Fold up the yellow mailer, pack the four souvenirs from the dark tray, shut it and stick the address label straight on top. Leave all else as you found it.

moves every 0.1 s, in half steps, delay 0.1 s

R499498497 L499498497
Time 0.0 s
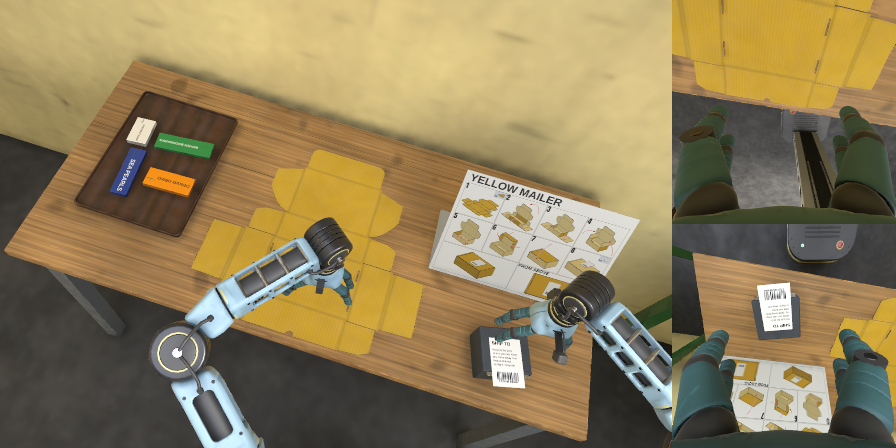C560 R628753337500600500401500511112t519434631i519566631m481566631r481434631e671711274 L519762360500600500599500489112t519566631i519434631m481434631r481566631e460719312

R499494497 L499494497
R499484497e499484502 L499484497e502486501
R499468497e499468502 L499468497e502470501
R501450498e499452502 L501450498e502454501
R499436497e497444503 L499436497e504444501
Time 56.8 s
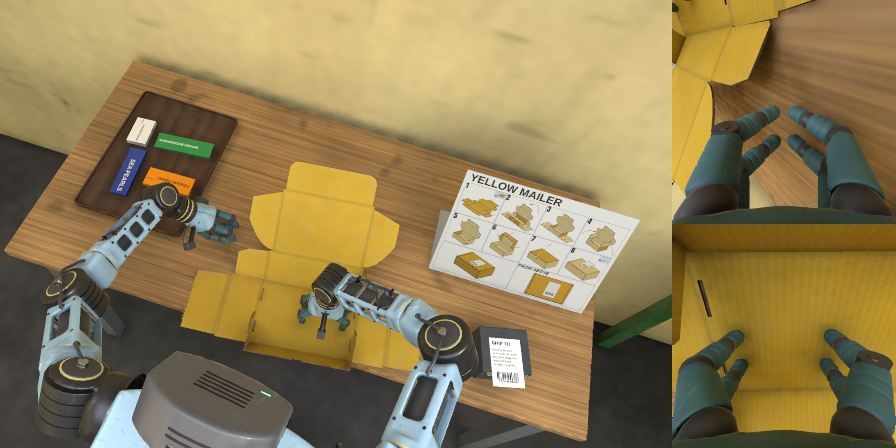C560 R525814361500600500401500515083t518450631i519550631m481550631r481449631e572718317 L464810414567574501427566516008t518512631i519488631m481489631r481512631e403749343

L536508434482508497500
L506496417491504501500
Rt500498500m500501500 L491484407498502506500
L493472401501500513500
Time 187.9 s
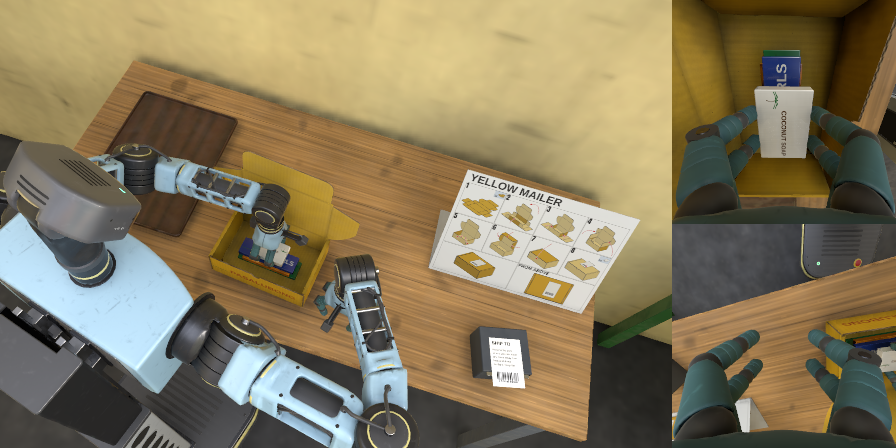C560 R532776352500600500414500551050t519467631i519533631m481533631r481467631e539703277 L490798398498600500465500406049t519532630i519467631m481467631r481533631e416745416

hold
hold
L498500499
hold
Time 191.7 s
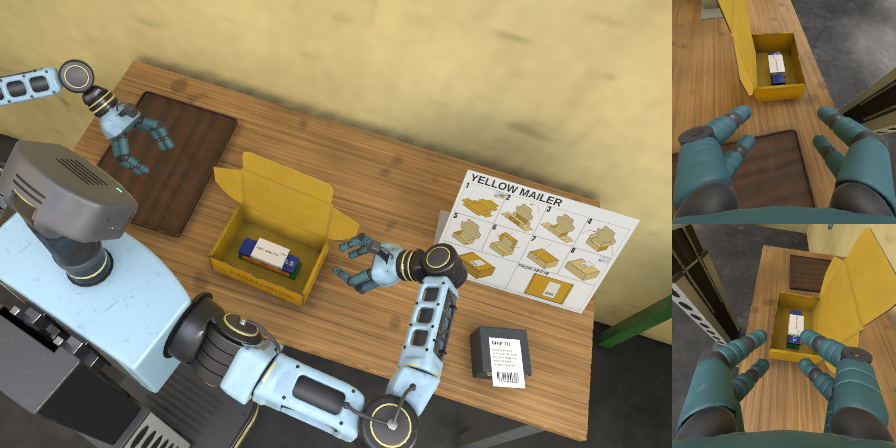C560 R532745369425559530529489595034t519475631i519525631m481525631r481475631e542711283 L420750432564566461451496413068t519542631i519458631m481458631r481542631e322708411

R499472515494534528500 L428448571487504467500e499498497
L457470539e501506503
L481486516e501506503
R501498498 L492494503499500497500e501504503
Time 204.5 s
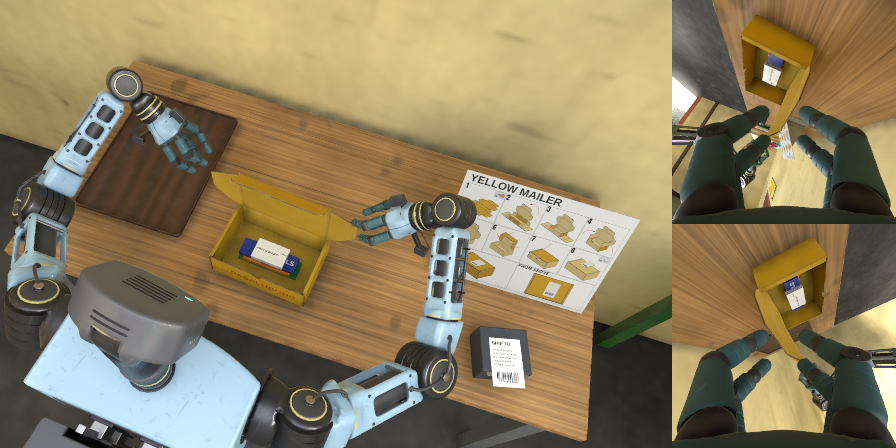C560 R543753395435573521446475420030t519477631i519523631m481523631r481477631e568743314 L448753432562574473513525596030t518523632i519477631m481477631r481523631e377744387

R496512511530468471500 L510514506543532499500
R498506506516484485500 L506506502522516500500
hold
hold
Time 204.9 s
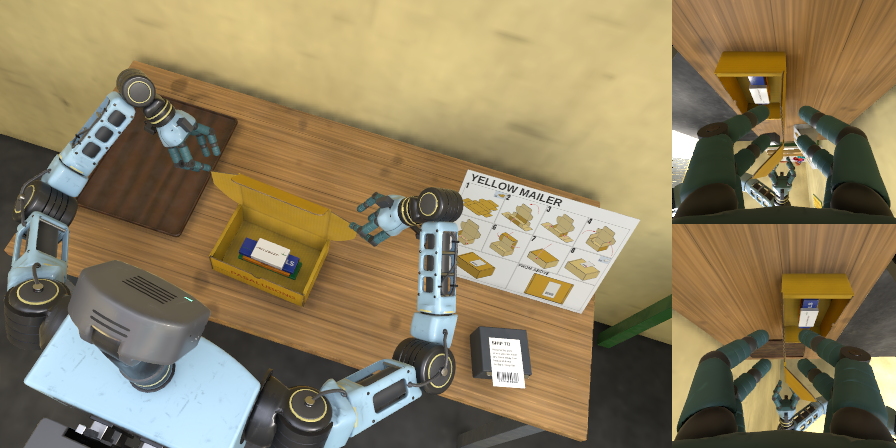C560 R542756398446581524464503407030t519477631i519523631m481523631r481477631e567743315 L451756434556581482535496593030t518523632i519477631m481477631r481523631e378743387

hold
hold
R487518501500502500500t500505500i500495500m500496500r500505500e499504497 L510516491500496500500t500494499i500505500m500504500r500496500
R474536507500504500500e497512497 L523536485500492500500
R464550510t500505500i500495500r500505500 L531550480500490500500t500494500i500505500
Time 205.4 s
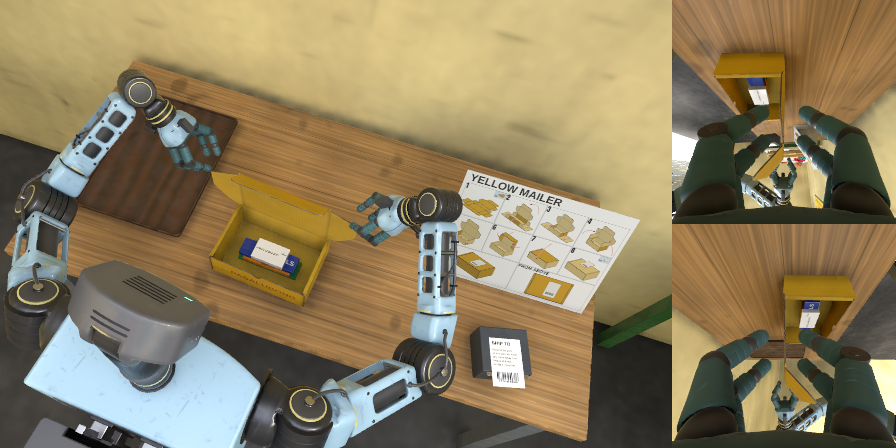C560 R542756399446581524464504407029t519477631i519522631m481523631r481478631e567743315 L451756434556581482535496593028t518522632i519478631m481477631r481522631e378743387

R464550510502504501500t500505500i500495500m500496500r500505500 L533550481501490498500t500495500i500505500m500504500r500496500
R472538506t500505500i500495500m500496500r500505500 L525536484t500495500i500505500m500504500r500496500
R483522504t500505500i500495500m500496500r500505500 L515522489t500495500i500505500m500504500
R491510501500502500500t500505500i500495500m500496500r500505500 L507510494500498500500t500495500i500505500m500504500r500496500
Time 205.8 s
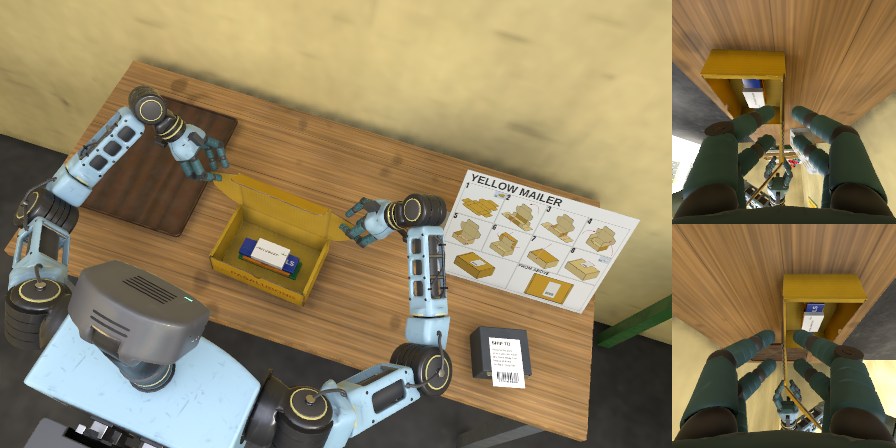C560 R537764401447581526462505407016t519484631i519516631m481518631r481484631e567746314 L456764431557581485531495595015t518515631i519484631m481482631r481518631e378748385

R496506500t500505500i500495500m500496500r500505500 L504506495t500495500i500505500m500504500r500496500
R496504500t500505500i500495500m500496500r500505500 L503506497t500495500i500505500m500504500
R494504498500504500500t500505500i500495500m500496500r500505500 L502506494500496500500t500495500i500505500m500504500r500496500
R490504488502524501500t500505500i500495500m500496500r500505500 L499504485501478498500t500495500i500505500m500504500r500496500
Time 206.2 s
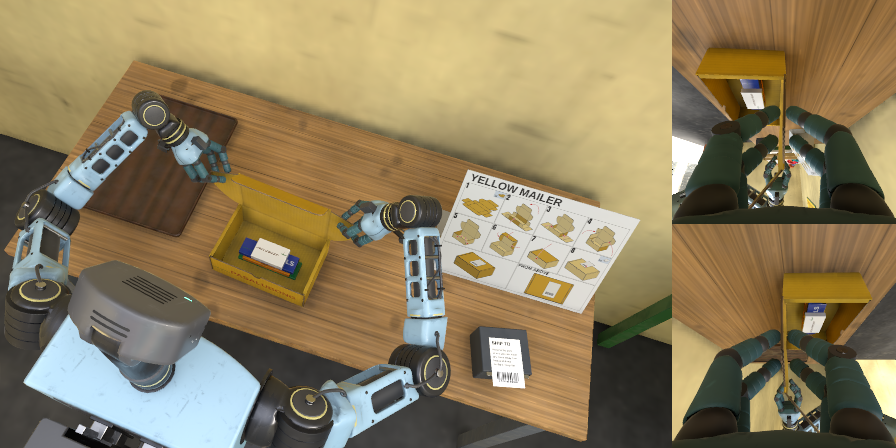C560 R536766401447581526462504408005t519490631i519511631m481514631r481489631e566747314 L458766430557581486530496595003t518509631i519489631m481486631r481514631e378749385

R484502475504546500500t499500500i500495500m500496500r500505500 L496502473503454497500t501500500i500501500m500504501
R477502465506570502500t500499500i500500499m500496501 L494502459502432494500t500501499m500504500r500496500
R470502461507582503500t500503499i500498499m500499500r500501499 L496502449503418493500i500500499m500499500r500496500
R461504462507590505500t500510496i500491496m500492496r500509495 L501504447501410492500r500496500
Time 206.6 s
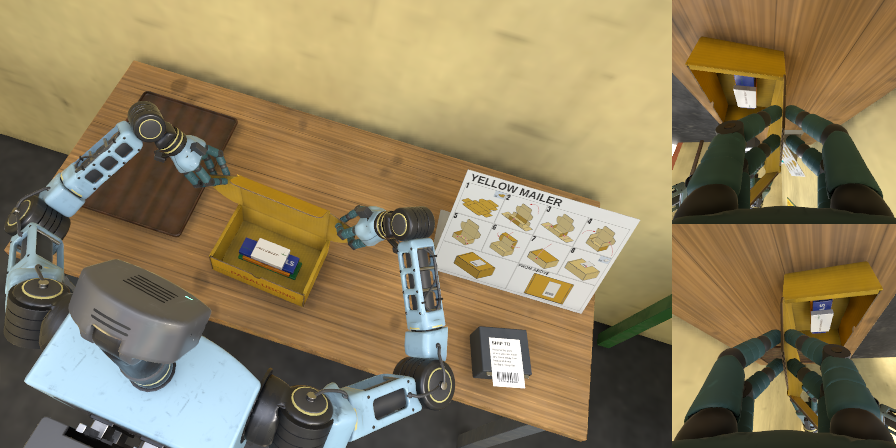C560 R534767399454580538443506418001t518490632i519507632m481510631r481494632e569749306 L457767428560580499510494599001t519508632i519491632m481489632r481510631e371751381

R457504466506592507500t500516493i500482491m500484491r500516491 L507504447502408490500r500496501
R453504471507592509500t500518491i500479488m500477488r500519489 L513504449500408489500t500496499i500505499m500507498r500497499
R451504477509592510500m500478488 L520504452501408487500t500490496i500513494m500516493r500490494
R451504483510594508500m500479489 L525504456501408487500t500485493i500521490m500524489r500483490
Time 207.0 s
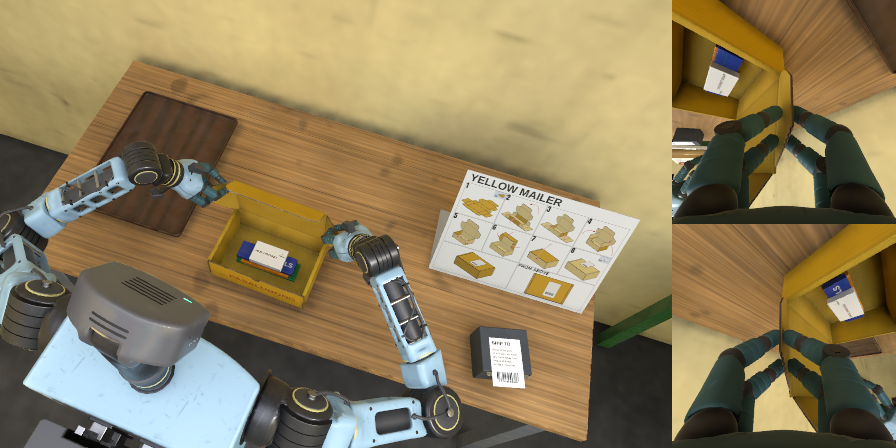C560 R529767394478578559410507457000t519492631i519506630m481510630r481496630e571750296 L458768420555578530460493591003t518511632i519491631m481487631r481505631e363754374

R450502491510594508500 L530502460501408487500t500484492i500519489m500523488r500482489
R451502498509596510500t500516492m500481490r500519489 L534500466501406487500r500481489
R450502502512592509500 L536502469503408486500m500519490r500481489
R453510493522578504500 L529510464513424482500
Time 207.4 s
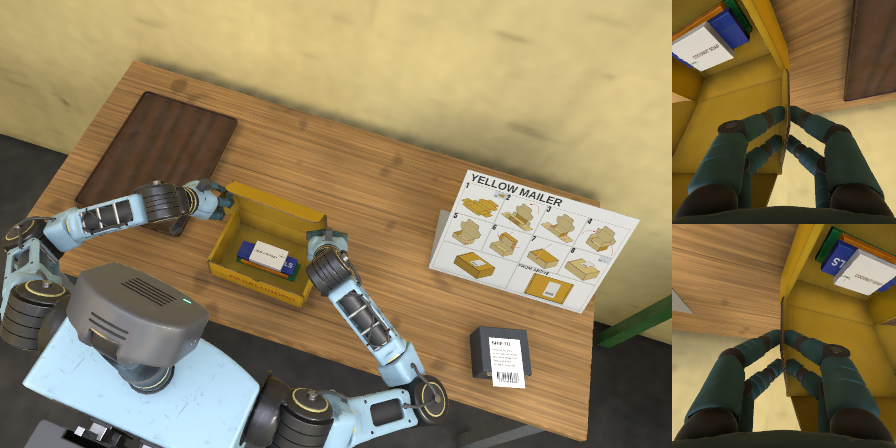C560 R522768391508575566400503508000t519493631i519506630m481508630r481495630e565757303 L462768415538575555420497559000t519508631i519495630m481493630r481506630e373760376

R457522479535560498500 L515522454528444478500
R463536462549536489500 L500536444544468474500
R468550449558518482500 L489550440556484472500
R473562447565506476500 L484562442564496473500
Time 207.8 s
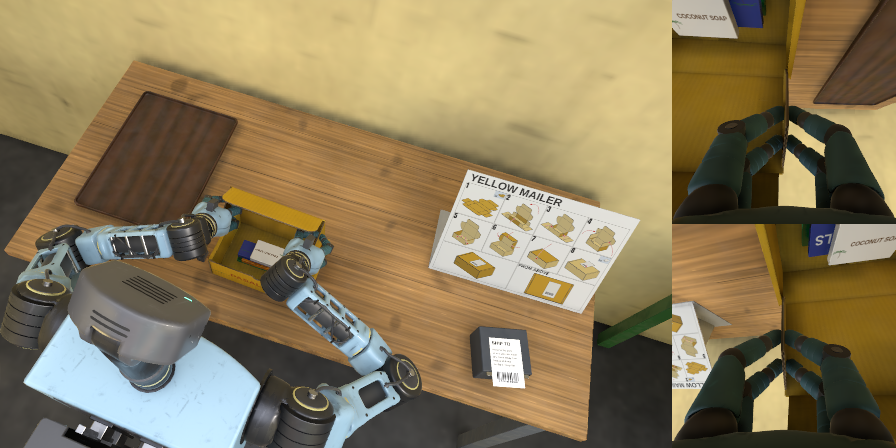C560 R516771389533564570411497545000t519493631i519506630m481508630r481494630e556765311 L464771409522563575404503526000t519508630i519495630m481493630r481507630e383767374

R474568449566500472500 L484570447565500476500
R478570457564498473500 L485572456562502477500r500479487
R481566465555496474500 L488570463555502480500
R485548477539496483500 L494552476539504487500m500517491r500480489
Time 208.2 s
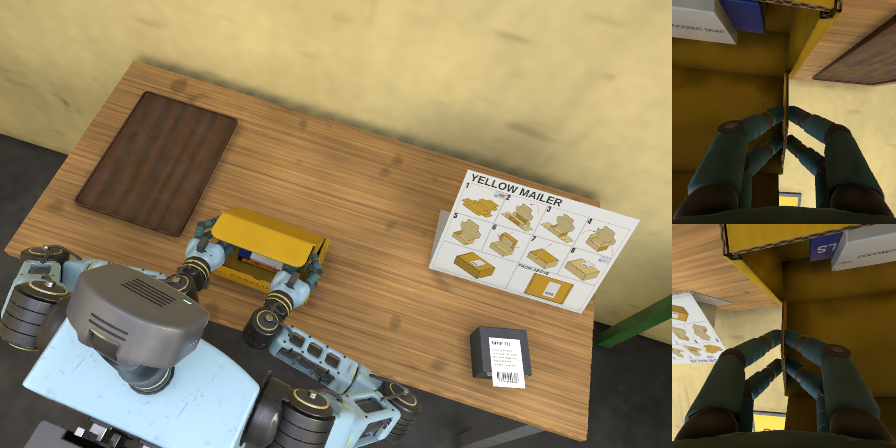C560 R513780382542530586412492546000t519493631i519506630m481507630r481494631e557770298 L462780401526529592403508525000t519508630i519495630m481493630r481506630e373771365

hold
Ri500479488m500484491r500522488
hold
L501506498
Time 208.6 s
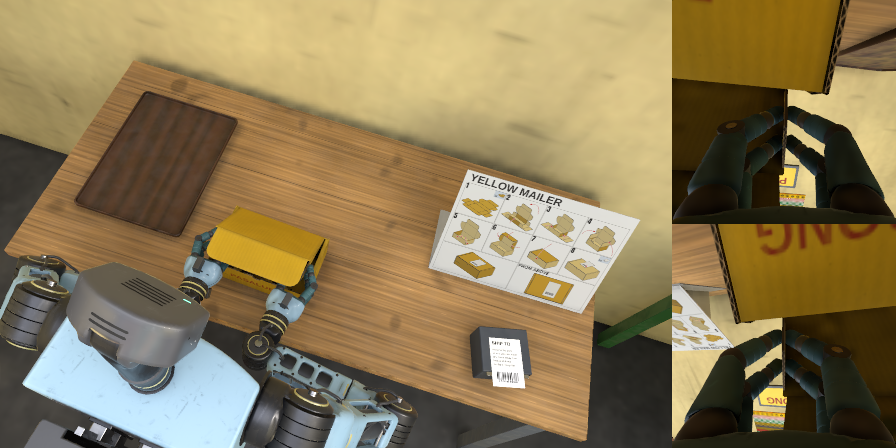C560 R512785379542512590410489543000t519493631i519506631m481507630r481493631e556771294 L461785398529511595404510528000t519508630i519495630m481493630r481507630e371773361

R498500499
Rt500508497i500489495m500492496r500512495 Lt500493497i500510495m500509496r500489495
Rt500499500i500499500m500499500r500499500 L499504497t500501500i500501500m500499500r500500499
R497500497t500498500i500502500m500502500r500498500 L500504496t500502500i500498500m500498500r500502500
Rt500496500i500504500m500504500r500496500 L498504495t500504500i500496500m500496500r500504500
R497500492t500490499i500511499m500512500r500491499 L495504490t500510500i500487500m500489500r500511500
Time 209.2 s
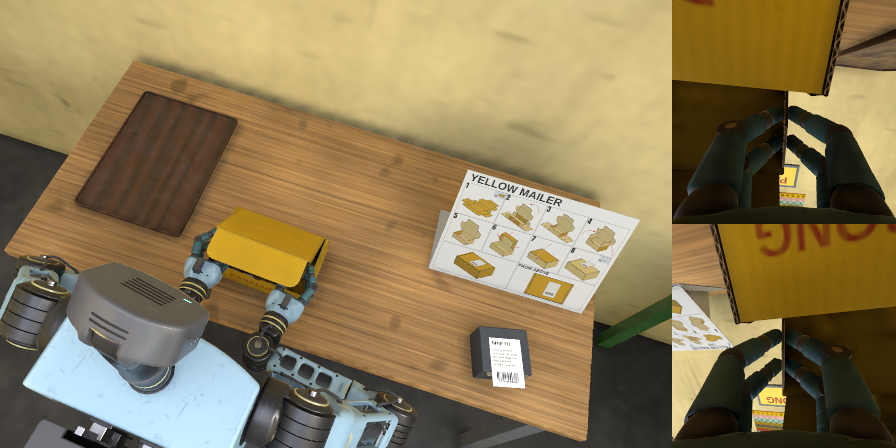C560 R511785379542512590410489543001t519491631i519508631m481507630r481490632e556771294 L461785398529511595405510528001t519510631i519494630m481492631r481509630e370773361

R496500488499500497500t500476499i500522500m500523501r500477499 L492502482t500524500i500476501m500477501r500524500
R495502479t500477499i500522500m500522501r500475498 L479504471501498503500t500534500i500466501m500468501r500536499
R496504466500502496500t500485500r500477497 L462504460506496507500t500531499i500466500m500467500r500534499
R505504455500504489500r500492499 L430504469515492516500t500519500r500522500
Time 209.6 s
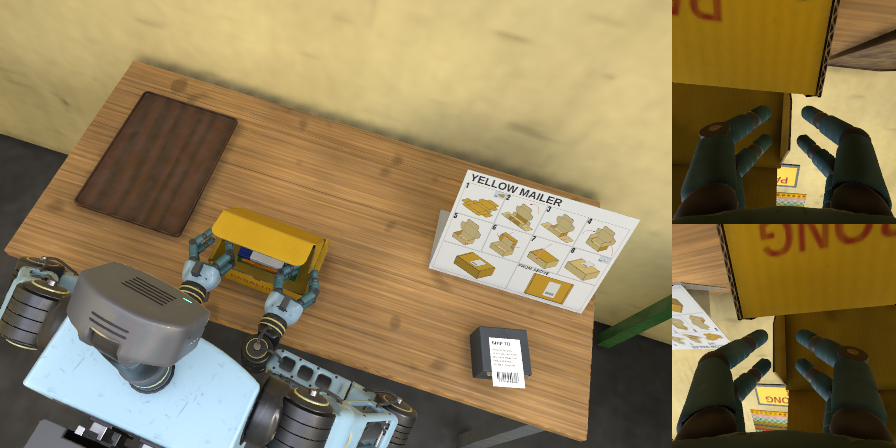C560 R511786377542512590410490543037t519471631i519524631m481525631r481473631e556772293 L460786395529512595404509528042t519532632i519474631m481473632r481529631e370773360

R520502441498506482500r500500501 L396500492525486531500t500508500m500486499
R546500441497508473500t500501500r500504501 L386496540526488533500e424434507
R577498444497512464500r500504501 L405490590514496525500
R601496470496510466500 L443482637492512516500i500499500
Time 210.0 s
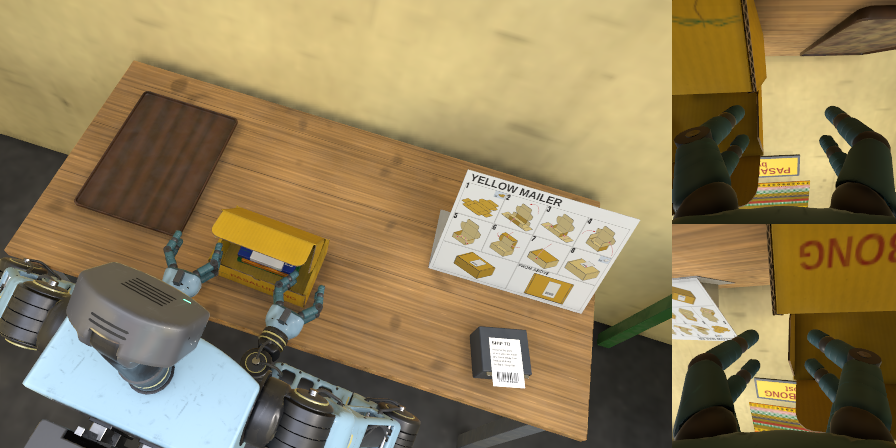C560 R514786369545509589411498545050t519466631i519533631m481532631r481465631e558770288 L446786393523506597403494523084t519551631i519451631m481451631r481550631e361768358

R617492508495502479500 L481470666466526511500
R611488547490492498500 L506456663449536517500
R594486573484484520500 L517442635441542526500
R577486583478478534500 L520430604439546537500
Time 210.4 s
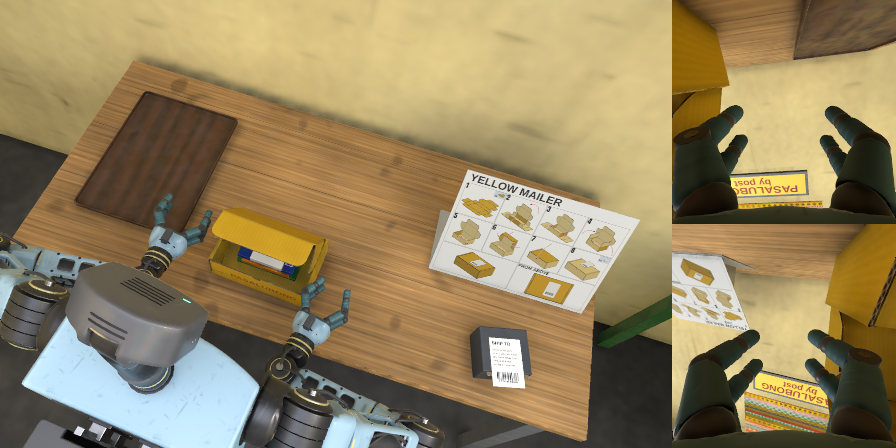C560 R531785369547505588412512546049t519467631i519533631m481532631r481467631e567759282 L440783418532519593407488534085t519551631i519450631m481449631r481551631e350750364

R563486586471474547500 L523414569444554545500
R555488585463470557500 L530396539450566553500
R546490580456466565500 L537384510459576557500
R535494571450466569500 L542380486467584558500
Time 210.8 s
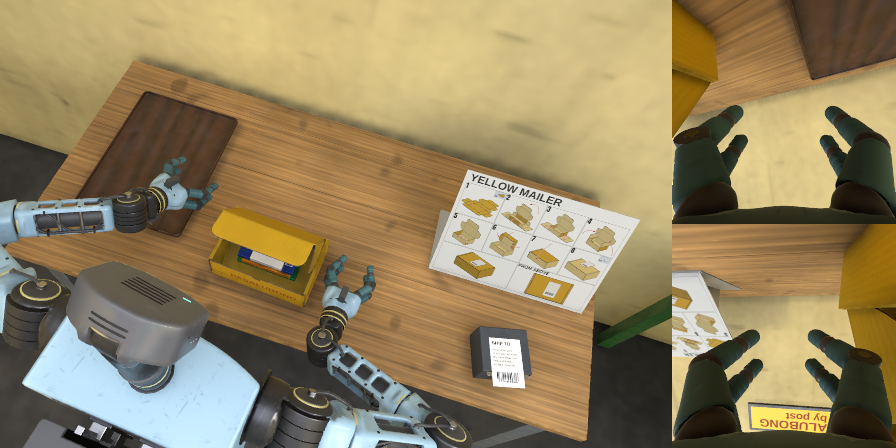C560 R542785383532527591406498534049t519467631i519533631m481533631r481467631e574745280 L443773432544556570423483562085t519551631i519450631m481449631r481551631e347734368

R523498562450466569500 L544382468472586556500
R510500557453466568500 L551392457474584556500
R505504555456468565500 L555400451474580556500
R500510556454468564500 L577418439476576557500e644450587
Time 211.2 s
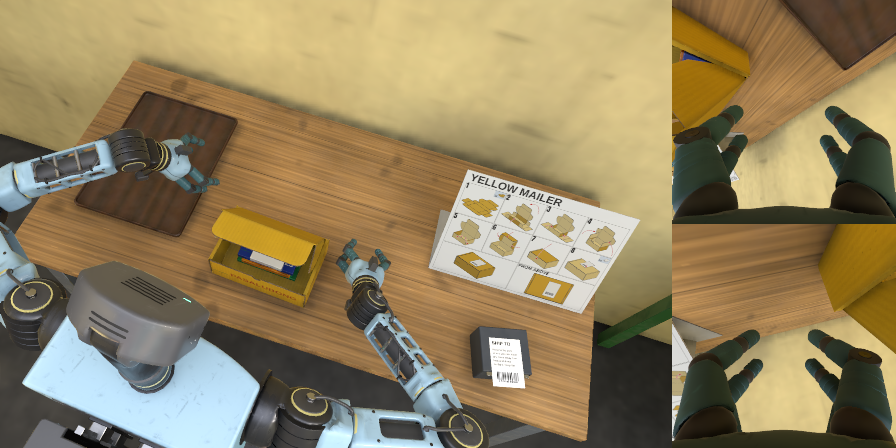C560 R546787394501559581406472521049t519467631i519533631m481533631r481467631e577735282 L450756429546580537465478591085t519551631i519450631m481449631r481551631e355727378

R496518556451466567500e498496561 L609442422475570559500e678442579
R489522558449464571500e476538619 L638466407477562560500e707440564
R485524556449464572500e457554640 L655484399480554559500e727444538
R480524552452464569500 L649494403482546553500e718446507
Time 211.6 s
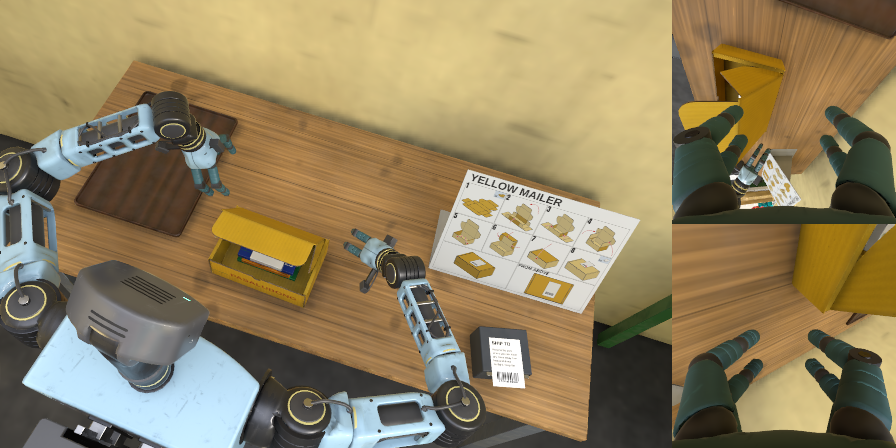C560 R546791402465573559418446518049t519467631i519533631m481533631r481467631e576735295 L465745418527596509509488599085t519551631i519450631m481449631r481551631e381719392

R480522542460470560500 L625498415485538544500e689446482
R484514530471478542500 L588500437490526531500e637458473
R488506515483488523500 L547498462
hold
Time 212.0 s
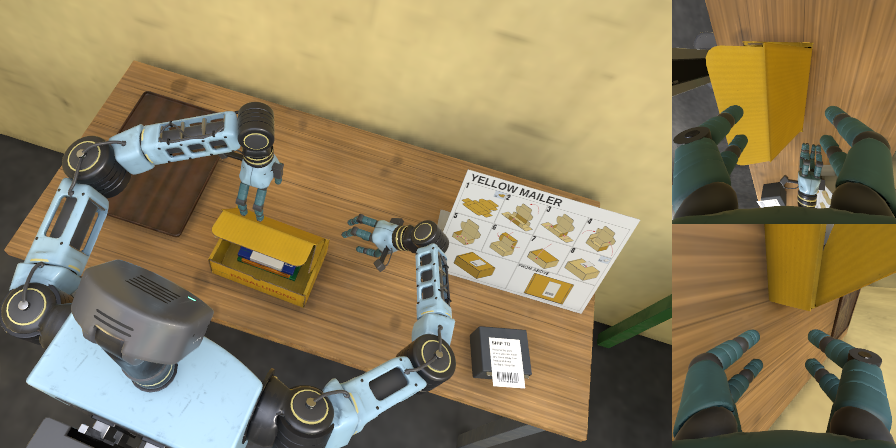C560 R544795410432566531438425521049t519467631i519533631m481533631r481467631e566743318 L487745404501600495533504594085t519551631i519450631m481449631r481551631e413710392

R494500500
R496500499
L499500497
R496502500 L499502497
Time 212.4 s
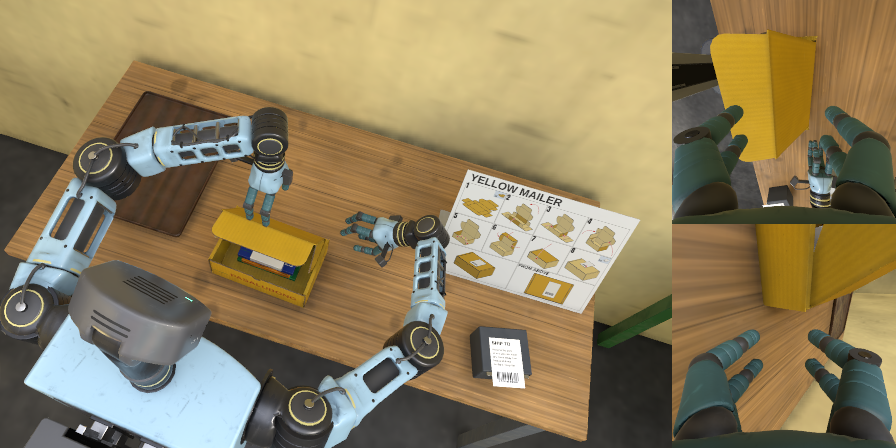C560 R542795410428564527440423523049t519467631i519533631m481533631r481467631e563744322 L489745402498600495535505593085t519551631i519450631m481449631r481551631e417709391

R470512512500498500500 L503514486
R437524525500496500500 L509528471500498500500
R404536538500494500500 L513538460500496500500
R389542543501494498500 L516542457
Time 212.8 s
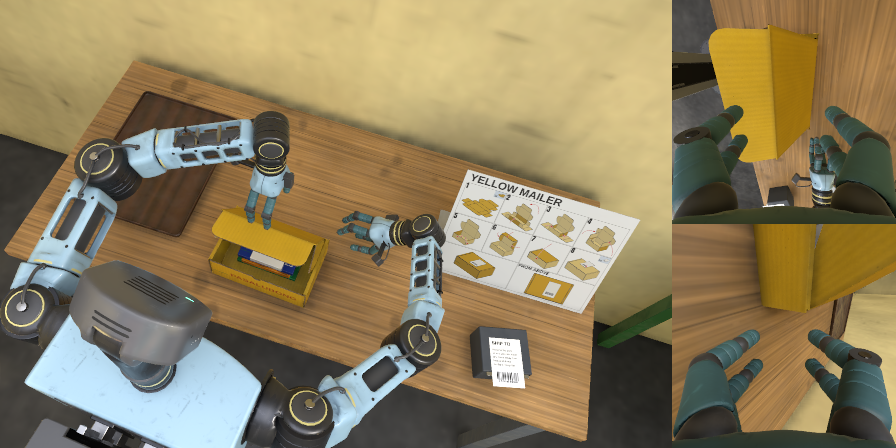C560 R539797412428564527440423522049t519467631i519533631m481533631r481467631e561745324 L490747401498600495535505593085t519551631i519450631m481449631r481551631e417710391

R394536530 L516542457500494500500
R410524511501498498500e480514514 L514542458
R441512497e497506503 L506550457
L497560458
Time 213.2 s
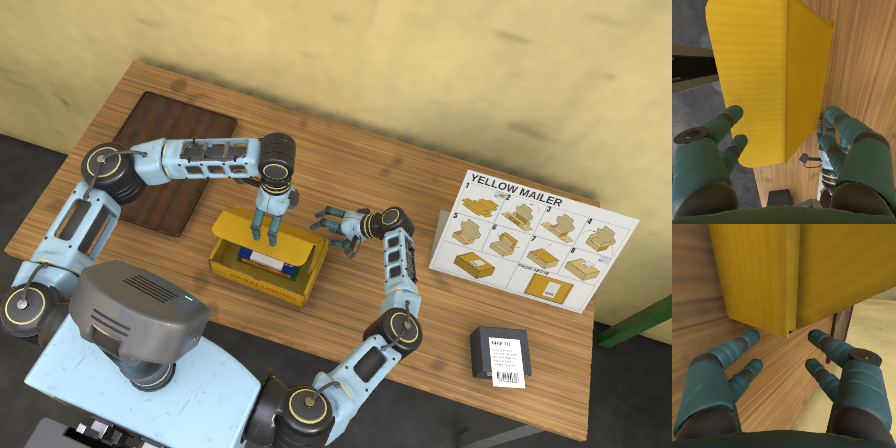C560 R522803418427564524439423520049t519467631i519533631m481533631r481467631e554748330 L493754394498600495532505594085t519551631i519450631m481449631r481551631e419713391

L489570457
L483574459
L485570466
L488562476
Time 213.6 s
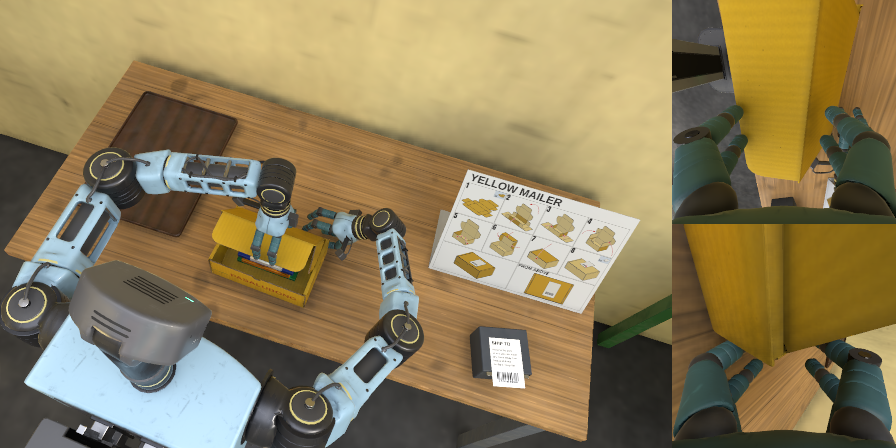C560 R519804417428564525439423520049t519467631i519533631m481533631r481467631e555748329 L493765387498600495532505595085t519551631i519450631m481449631r481551631e417718392

L492552486503500499500e493518502
L496546494508500497500
L499542502513500494500
L502542507517500494500
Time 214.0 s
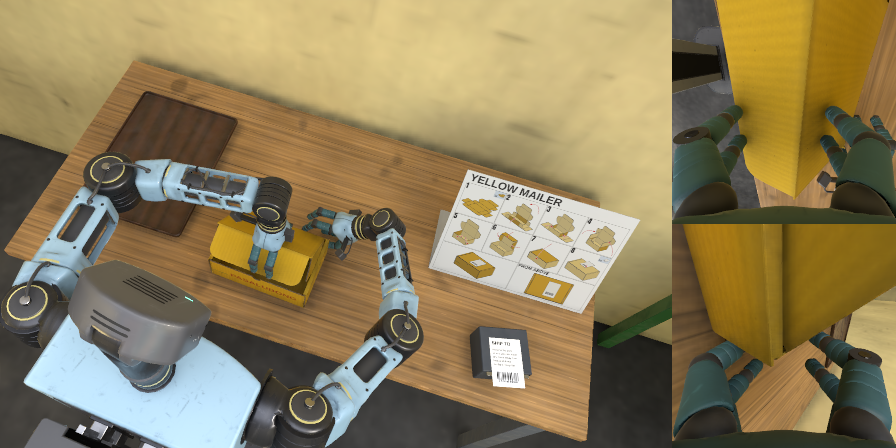C560 R519804417427564525439423520049t519467631i519533631m481533631r481467631e554748329 L491774385499600497532503595086t519551631i519449631m481448631r481551631e416722392

L503538514518500492500t500499500i500501501m500502501
L504538517517500494500r500499500
L506534524i500502501m500503501
L507534526i500503501m500504501
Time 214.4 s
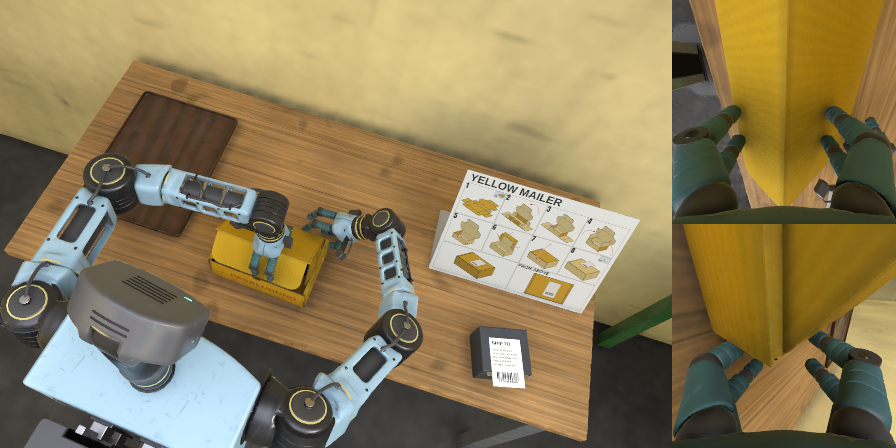C560 R519804417428564525439423520049t519467631i519533631m481533631r481467631e554748329 L492780386502600507532493594088t519551631i519447631m481447631r481551631e415724393

L508534524505500498500t500499500
L505534519508500497500i500504501m500505501r500499500
L501532509510500495500m500506500
L498528499510500495500t500499500i500505500r500498500
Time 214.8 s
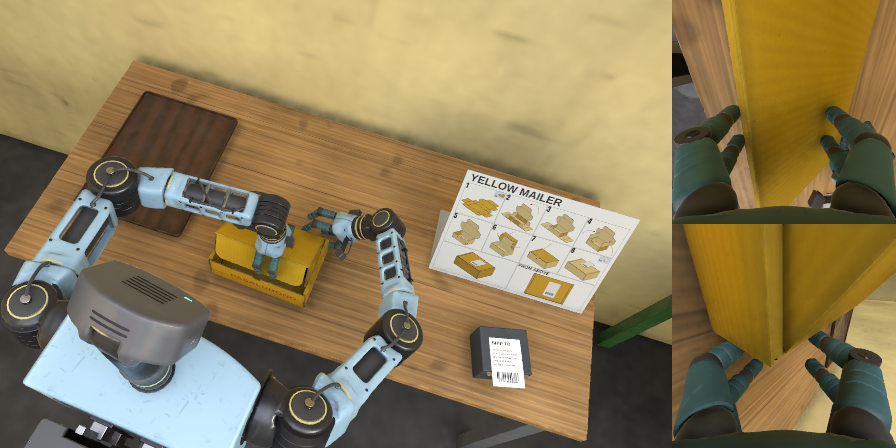C560 R519804417428564525439423520049t519467631i519533631m481533631r481467631e554748329 L493785390503599510532489594087t519551631i519447631m481447631r481551631e416726392

L496520494503500497500m500506500
L495514492495500502500
L497510492487500506500i500504500
L497508492483500506500t500497501
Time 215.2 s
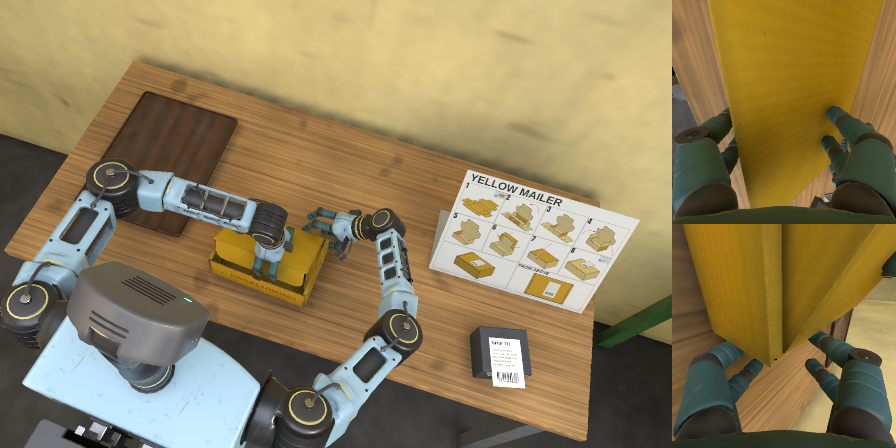C560 R519804417428564525439423520049t519467631i519533631m481533631r481467631e554748329 L493788390505599514532485594087t519552630i519449631m481449631r481552630e415727392

L497506492481500505500t500496501r500496501
L495506492481500505500r500495501
L495506492480500507500t500495501
L494508487480500507500r500494502
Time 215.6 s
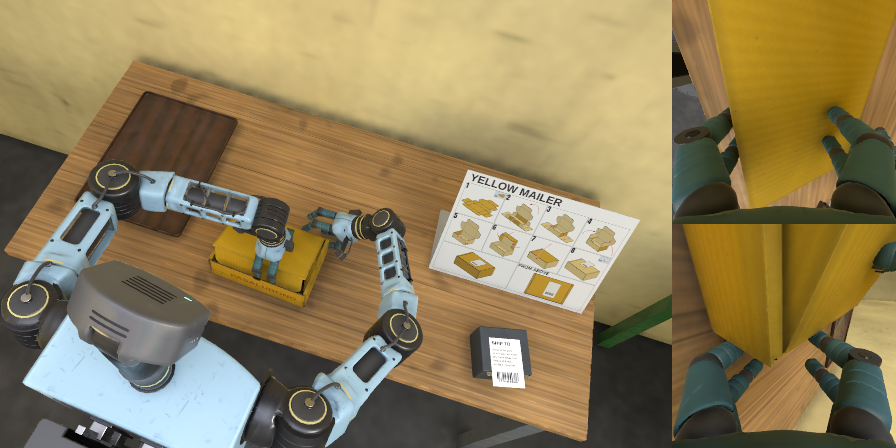C560 R519804417428564525439423520049t519467631i519533631m481533631r481467631e554748329 L493789389502600506532494595087t519553630i519450631m481449631r481553630e416728392

Lt500493502r500493502
L495506490m500504501r500492502
R497498497 L496504494493500502500t500493501r500491501
Lt500496501i500504501m500505501r500494502
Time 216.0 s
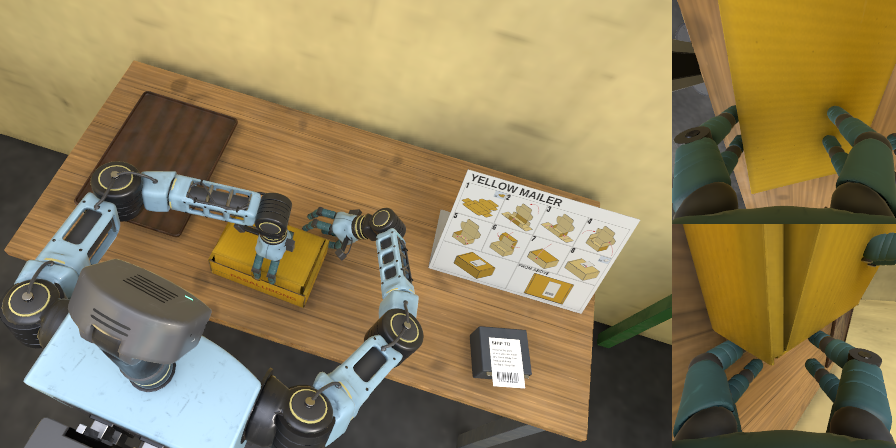C560 R519804417428564525439423520049t519467631i519533631m481533631r481467631e554748329 L493790388500600499532501595086t519553631i519450631m481450631r481553631e416729392

Lt500494501i500508501m500509501r500491502
Lt500490501i500514500m500515500r500486501
R513490494t500510500i500489500m500489500r500511500 L496494499t500490501i500513500m500514500
R544474487t500503500i500495500m500495500r500505500 L492478503497500501500t500493501i500506500m500507500r500490501
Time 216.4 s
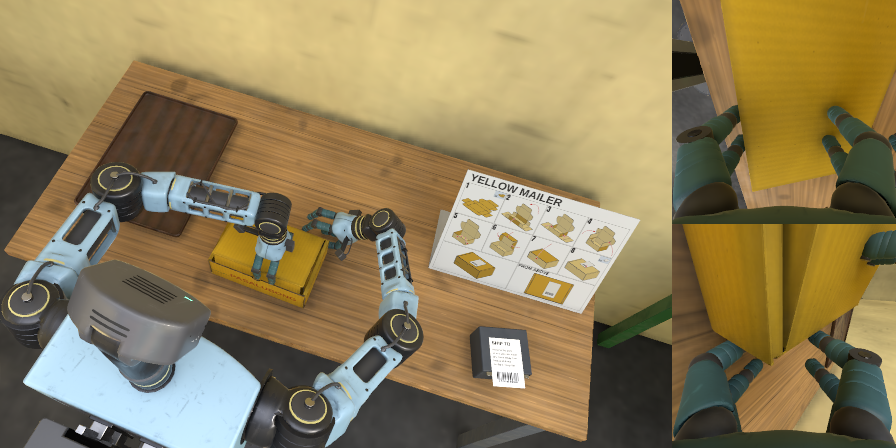C560 R519804417428564525439423520049t519467631i519533631m481533631r481467631e554748329 L492790387500600498532502595085t519553631i519452631m481452632r481553631e416729392

R580454475t500503500i500497500m500497500r500503500 L488466510t500499500i500498500m500498500r500498500
R612438466500502500500t500505500i500495500m500495500r500505500 L483462517499500502500t500503500i500493500m500494500r500503500
R620430460t500505500 L476470523500502500500m500492499r500506499
R611434463 L470482529503502499500e471486508
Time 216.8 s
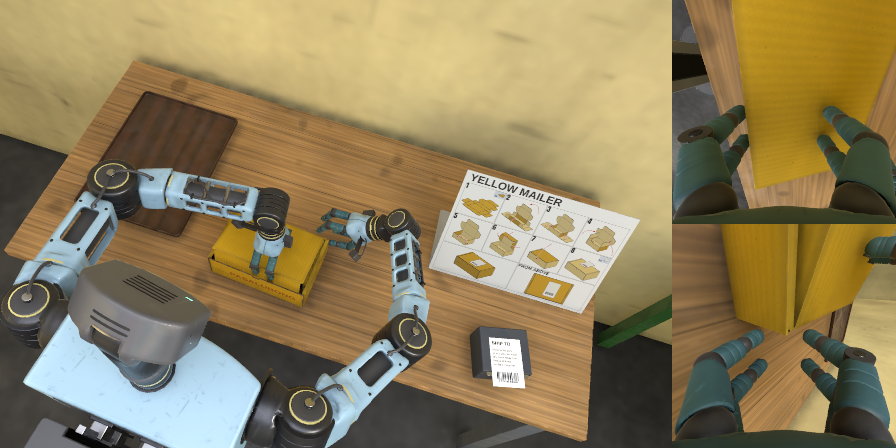C560 R530798414428564525439424521038t519473631i519527631m481527631r481473631e559745326 L491786389499600498532502595081t519550631i519453631m481452632r481548632e415728392

R590450466505498493500t500502499i500497499m500496499r500504499 L469498531504502500500r500502500e474490507
R571474465514490480500t500508498i500488497m500488497r500512497 L477514521503502499500m500499500
R563492460526480461500t500502499i500497499m500496499r500503499e538476450 L488528510
R566504450537470443500t500506499i500490497m500490497r500510497e545472432 L495532502m500502501
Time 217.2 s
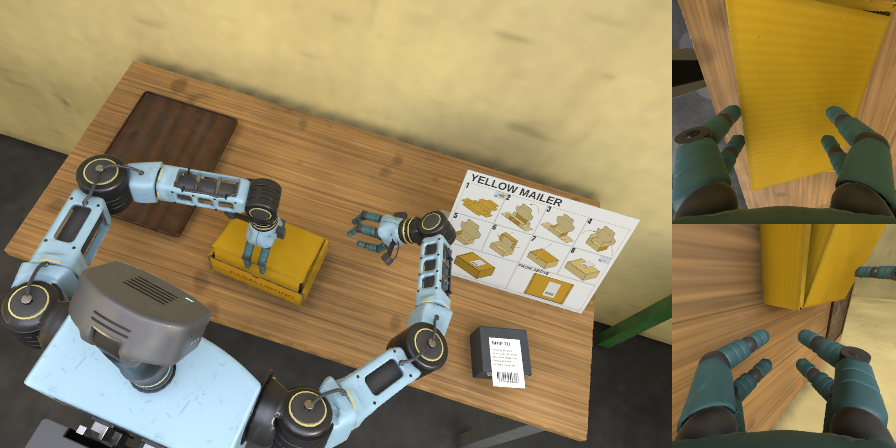C560 R546790409430566527436425518026t519478630i519521630m481520630r481480630e565741321 L487785393500600500533500594089t519552631i519447631m481446631r481552631e410726393

R573508442544466431500t500498502i500504502m500505502r500496502 L498532499
R577512438548462426500 L498528499m500503501
R577512438548462424500i500506502r500494502 L498526499i500502500m500504501
R575514439548462424500 L497524501t500498500i500505500m500506501r500496500
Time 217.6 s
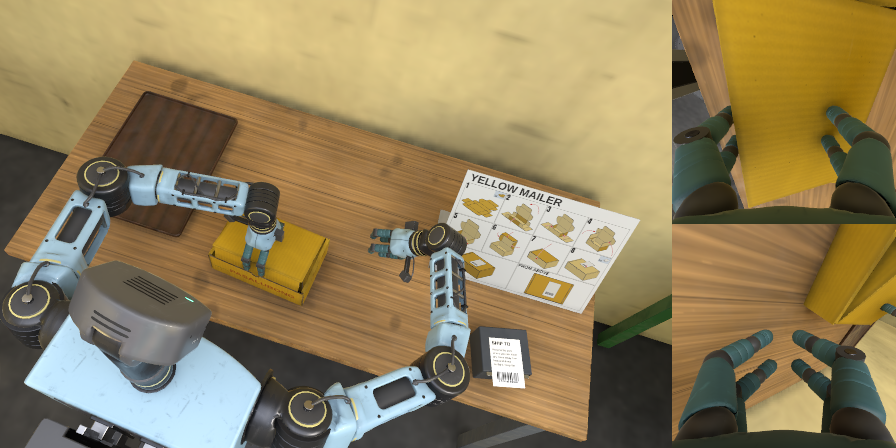C560 R559791401450580533414451490021t519480631i519518630m481518630r481483630e573737307 L487789393500600500534500594090t519552631i519446631m481445631r481552631e410728393

R570512446545464432500m500501500 L497526501t500493500i500512501m500513501r500489501
R561512453537470442500 L497526501t500488501i500519501m500519501r500482501
R549502461533474448500 L497526501t500490501i500516501m500517501r500485501
R538490463533474448500 Lt500493501i500512501m500512501r500489501
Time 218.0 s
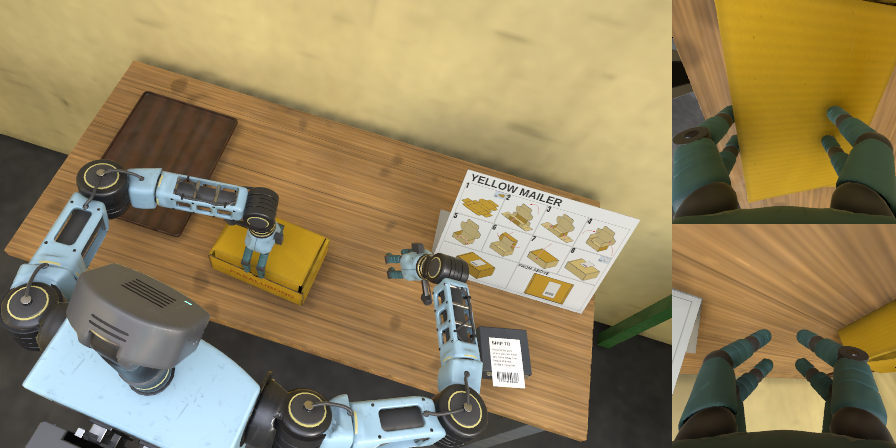C560 R571794392475584548407493464026t519479632i519521631m481521631r481479631e577734291 L486792393501600502534497594089t519552631i519447631m481446631r481552631e410729393

R534476462537470442500 Lt500495501i500508501m500509501r500492501
R537464454546464430500 L497514503t500496501i500506501m500507501r500494501
R539458449552460421500 L497508503t500497502i500504501m500505501r500495502
R540454445556458416500 L497498503i500504501m500504501r500496502
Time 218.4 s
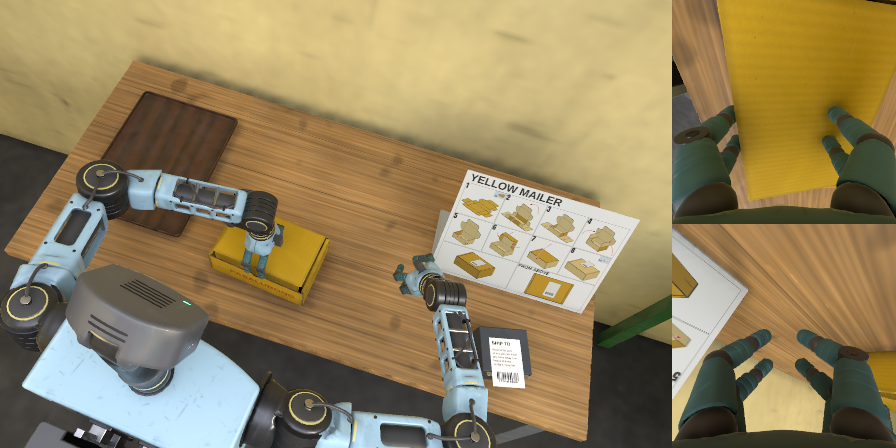C560 R579791386493577563418531452026t519479632i519521631m481521631r481479631e578729277 L487793393502600504534495594090t519553630i519447631m481446631r481553630e410730393

R535456447552460421500 L495490502t500498501i500503500r500496501
R527462457544466435500 L493482502t500495501i500507501m500508501r500493501
R518470464534472451500e483488450 L493472502t500491500i500514501m500515501r500487501e501496498
R515476467528478459500e482514457 L491466501t500487501i500521501m500522501r500480501e497484501
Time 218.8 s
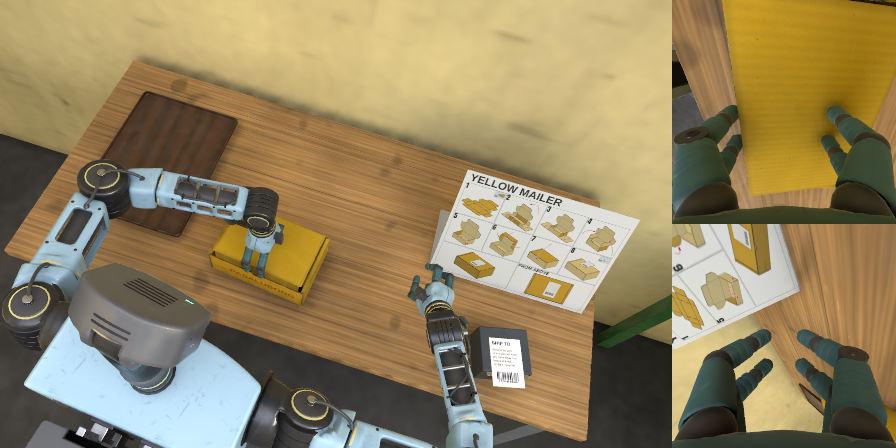C560 R586783378506555583453575454026t519479632i519521631m481521631r481479631e575721263 L486792394500600501534499594088t519552631i519448631m481447631r481551631e410729393

R517478468527480463500e479532453 L491464501t500503499i500496499m500497499r500505499e500486500
R526484444529478458500e471536442 L484458507m500491499r500510499e489476502
R539490410534474451500 L474450518t500509499
R547506372529478458500 L457448528m500494499
